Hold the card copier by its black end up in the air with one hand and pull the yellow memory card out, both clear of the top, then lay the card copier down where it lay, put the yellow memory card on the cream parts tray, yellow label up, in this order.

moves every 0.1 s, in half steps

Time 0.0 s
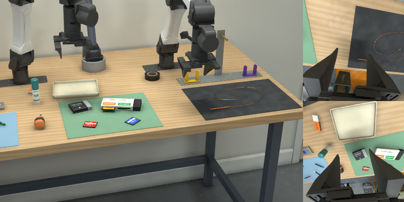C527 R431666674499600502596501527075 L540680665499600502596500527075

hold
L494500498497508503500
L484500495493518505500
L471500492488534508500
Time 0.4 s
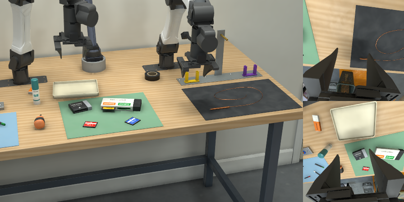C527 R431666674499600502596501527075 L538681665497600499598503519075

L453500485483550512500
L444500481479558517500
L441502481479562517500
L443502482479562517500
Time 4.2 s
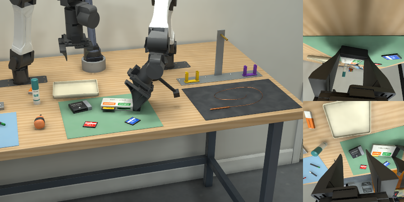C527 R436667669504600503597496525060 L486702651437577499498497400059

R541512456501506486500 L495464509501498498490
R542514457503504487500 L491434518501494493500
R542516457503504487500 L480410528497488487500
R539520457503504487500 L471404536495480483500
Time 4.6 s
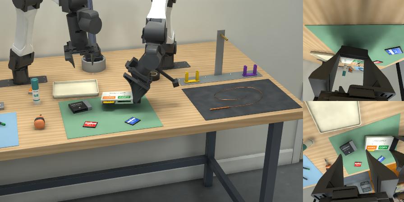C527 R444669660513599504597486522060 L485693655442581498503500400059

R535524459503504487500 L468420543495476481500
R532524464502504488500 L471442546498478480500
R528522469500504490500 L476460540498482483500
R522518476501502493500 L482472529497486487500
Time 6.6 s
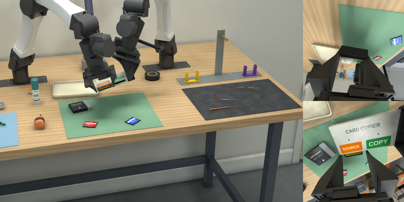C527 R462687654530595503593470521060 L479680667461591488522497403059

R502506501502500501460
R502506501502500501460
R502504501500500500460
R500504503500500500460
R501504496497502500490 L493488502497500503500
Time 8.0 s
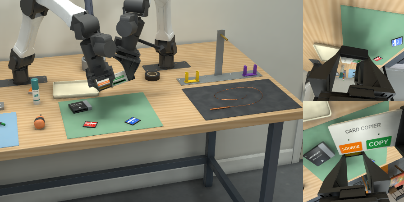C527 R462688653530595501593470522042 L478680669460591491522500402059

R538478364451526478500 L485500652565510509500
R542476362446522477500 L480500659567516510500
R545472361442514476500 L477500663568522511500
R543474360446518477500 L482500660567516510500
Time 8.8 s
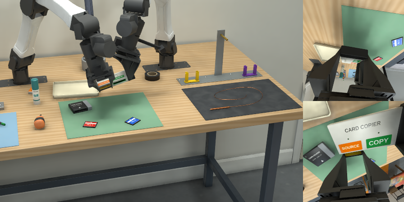C527 R463688653530595502593470522042 L478680670460591491522500402059

hold
hold
hold
R512474450472508490500 L500502548525508510500
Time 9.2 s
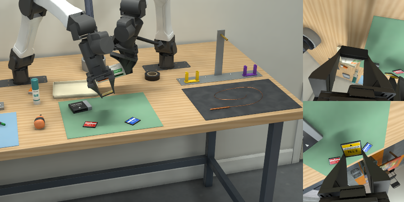C527 R466686638536591481592468523042 L476680686458589517514525404059

R489478507483500499500 L512510489503506513500
R463484542486498504500 L520522447489508517500
R446490570487494510500 L527528419481508521500
R434498588490494512500 L528534407477508522500
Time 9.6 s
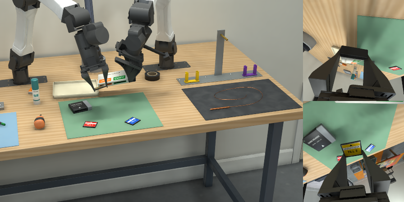C527 R458684649532591475593475527042 L481686675450586512507518402059

R433504590492494514500 L524538406475508521500
R433510590492494514500 L520546408475508521500
R432514591492494517500 L516552410477508520500
R430518593492494517500 L509550428482506516500
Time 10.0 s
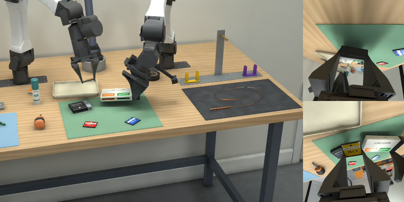C527 R445686667524593471594486533042 L486697657440580502500502400059

R433520590492494514500 L503542448487504513500
R436522582493494512500 L499530469492502509500
R445520569494496511500 L497520482495502506500
R457516550495498509500 L498512490
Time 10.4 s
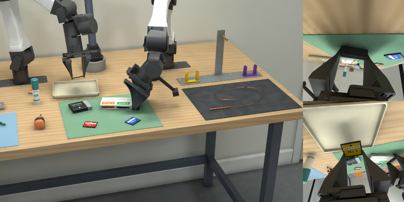C527 R434690683518593468593495536042 L486702652436577499498498400059

R470512535497498507500 L499508494499500502500
R485508519 L501508496
hold
hold
hold
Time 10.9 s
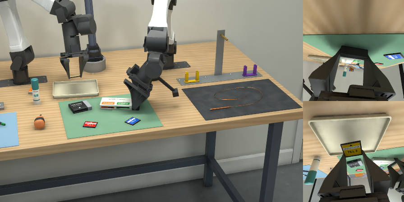C527 R431691686516593468593497537042 L486702652436577499498497400059

R498504499502500501500 L501508496500500500516
R500506497503500503500
R501512496507500503500
R502514494509500505500 L503502497
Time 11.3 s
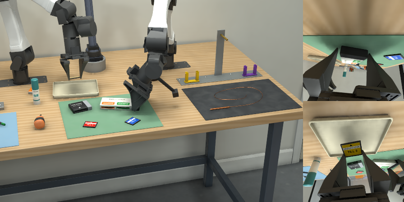C527 R431693686514595471593498537042 L486702652436577499498498400075

R505520491513502506500 L507488495
R506526489515502507500 L513470497
R507534488515502507500 L524446499
R508534491513500506500 L533428504
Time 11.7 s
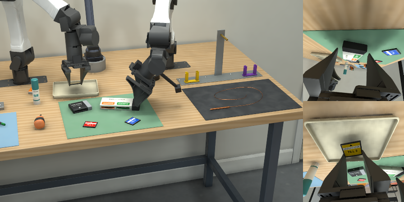C527 R431699684508598480593499536042 L489696652437577500498499400075

R506530492 L541420507
R504524495504500501500 L544424512
R503516500 L538438513
R500514500 L527454511
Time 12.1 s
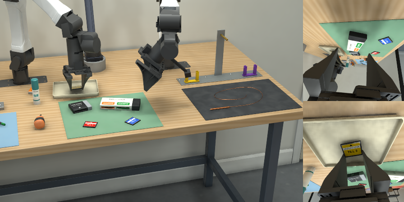C527 R432703683508598483593499536042 L497683655437577500498498400075

L513474506
R499506502502500501500 L504486501
hold
hold
R498502499500500500518
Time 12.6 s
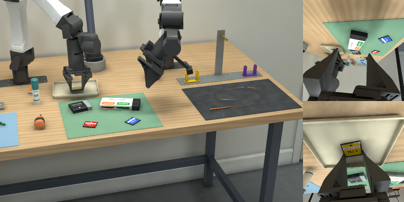C527 R432703683508598483593499536042 L498681655437577500498498400075

hold
R499502502502500501500
hold
R499498502
R499480502
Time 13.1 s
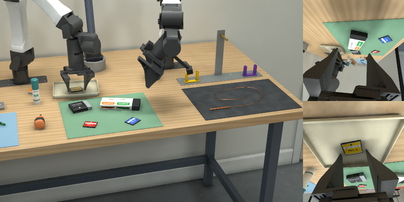C527 R432703683508598483593499536060 L498681655437577500498498400075

R497454500
R494422498
R491402498
R485408496
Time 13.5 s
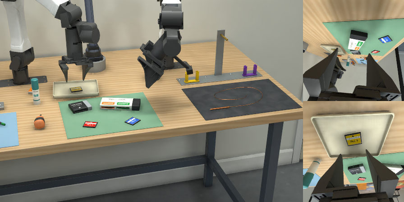C527 R431690683507598483593499536060 L498681655437577500498498400075

R484430495
R485462496
hold
hold
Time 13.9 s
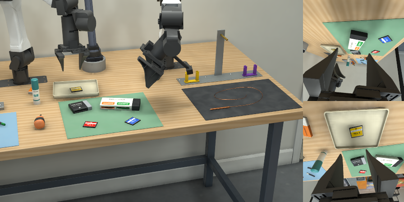C527 R429682682507598483593500536060 L498681655437577500498498400075

hold
hold
hold
hold
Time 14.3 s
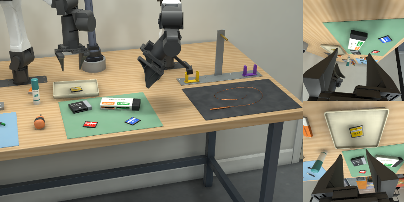C527 R429682682506598483593500536060 L498681655437577500498498400075

hold
hold
hold
hold
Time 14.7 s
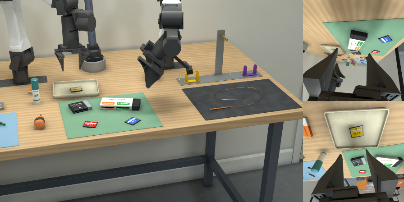C527 R429682682506598483593500536060 L498681655437577500498498400075

done
